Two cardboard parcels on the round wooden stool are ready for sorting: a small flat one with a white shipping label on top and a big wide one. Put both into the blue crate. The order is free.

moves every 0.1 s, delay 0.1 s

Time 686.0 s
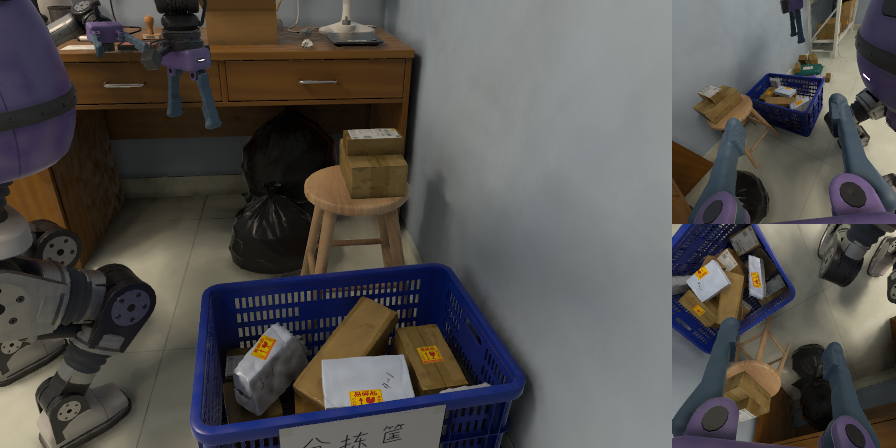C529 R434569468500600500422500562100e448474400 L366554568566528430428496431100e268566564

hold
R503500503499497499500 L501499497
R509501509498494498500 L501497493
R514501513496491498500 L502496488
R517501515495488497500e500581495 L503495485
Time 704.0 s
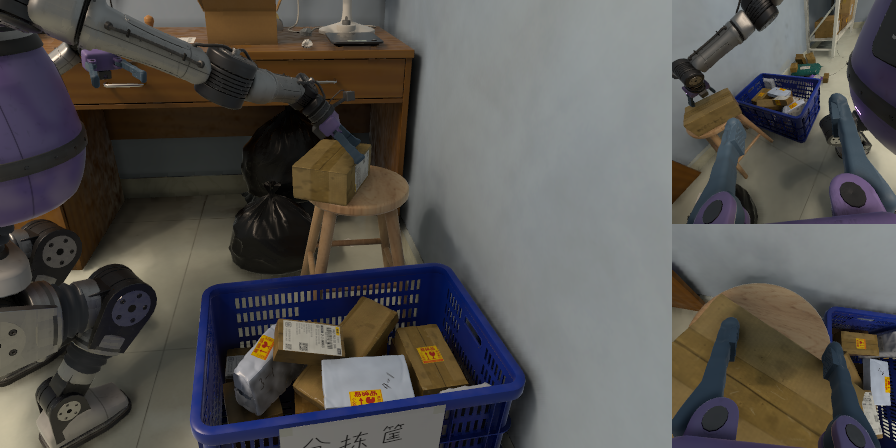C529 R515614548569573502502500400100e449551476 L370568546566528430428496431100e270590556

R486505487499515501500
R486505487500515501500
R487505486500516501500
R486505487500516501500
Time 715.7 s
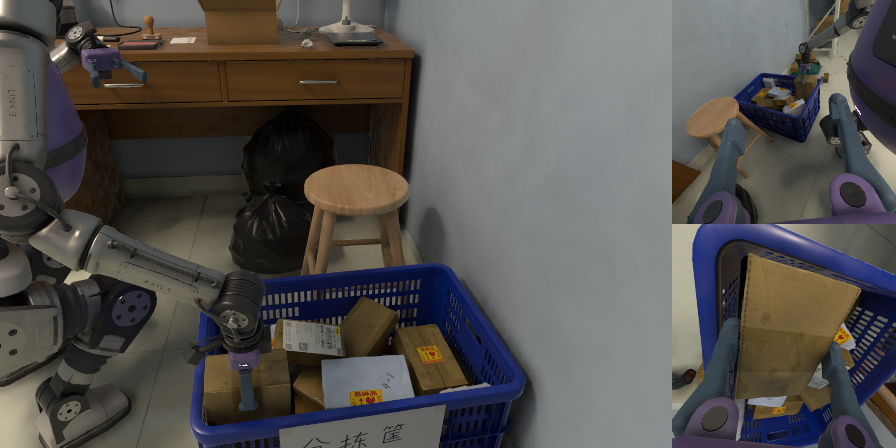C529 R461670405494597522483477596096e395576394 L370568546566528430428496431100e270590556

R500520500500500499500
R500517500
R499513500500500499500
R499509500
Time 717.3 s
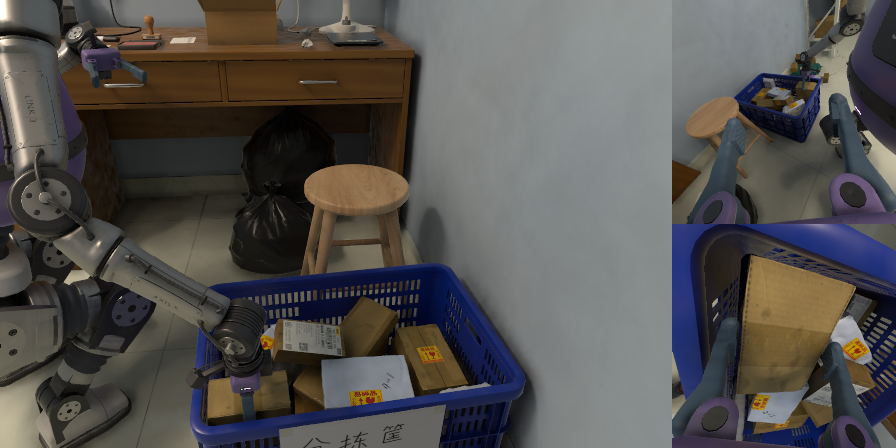C529 R461679404495598522483478596100e399579399 L370568546566528430428496431100e270590556

R500468498
R500463497
R501459497
R501457497
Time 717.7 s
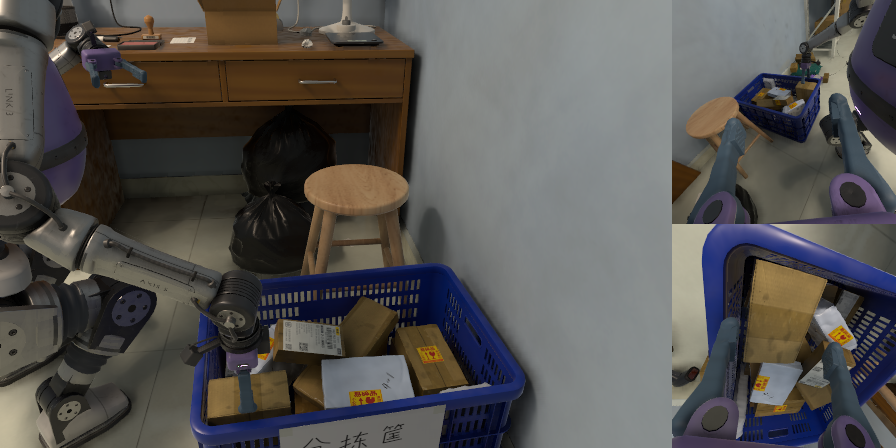C529 R461663403496598521483478596100e392573390 L370568546566528430428496431100e270590556

R501461497
R500469498
R500480499
R500492499
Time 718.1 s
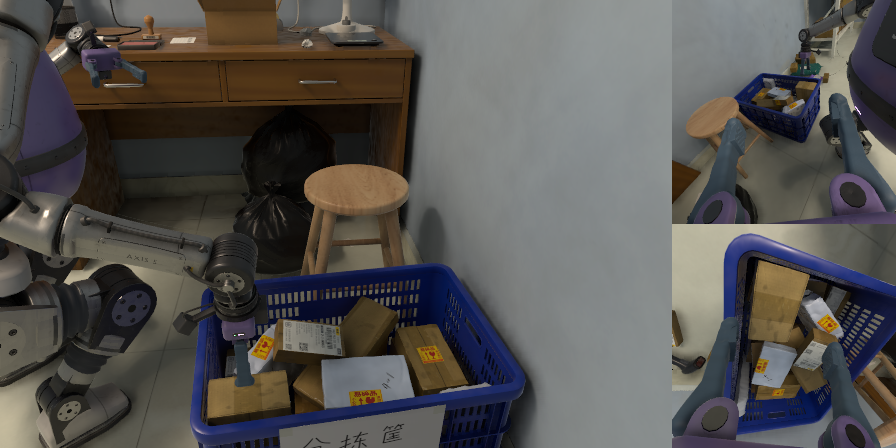C529 R461649402496598521483478596100e389567384 L370568546566528430428496431100e270590556

hold
R500500500
hold
hold
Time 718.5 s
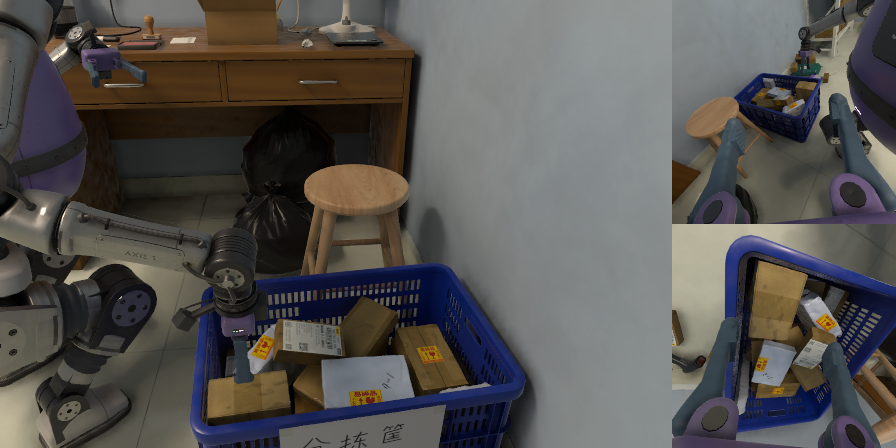C529 R461648402495598522483478596100e389567384 L370568546566528430428496431100e270590556

hold
hold
hold
hold
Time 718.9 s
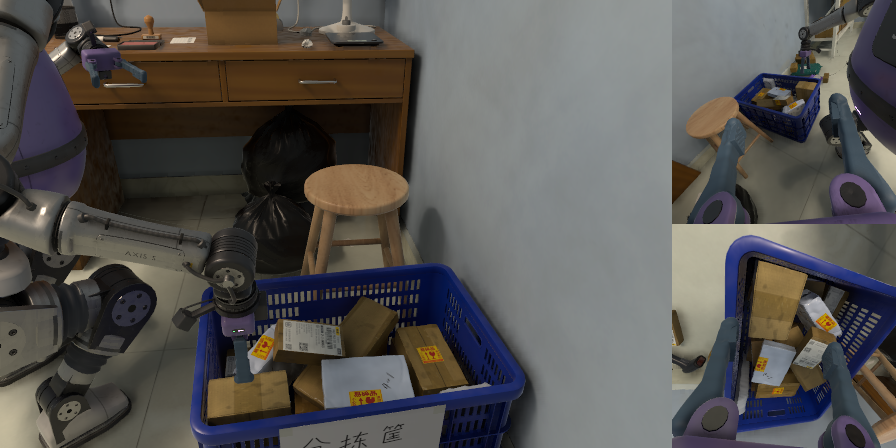C529 R461648402495598522483478596100e389567384 L370568546566528430428496431100e270590556

hold
hold
hold
hold
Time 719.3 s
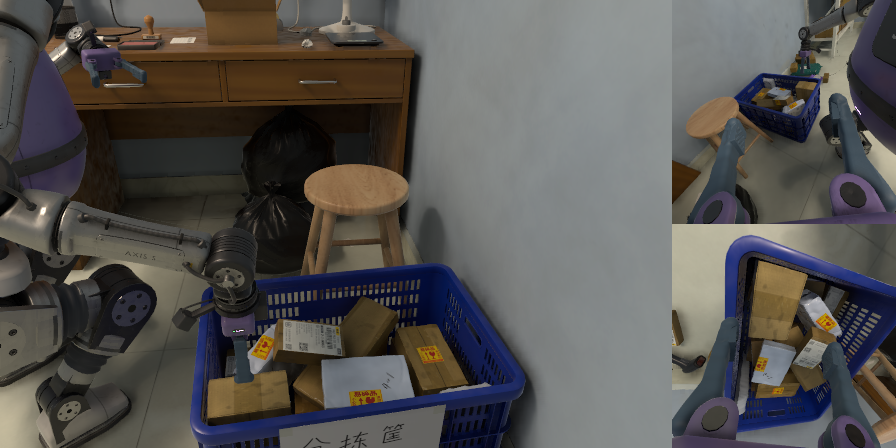C529 R461648402495598522483478596100e389567384 L370568546566528430428496431100e270590556

done
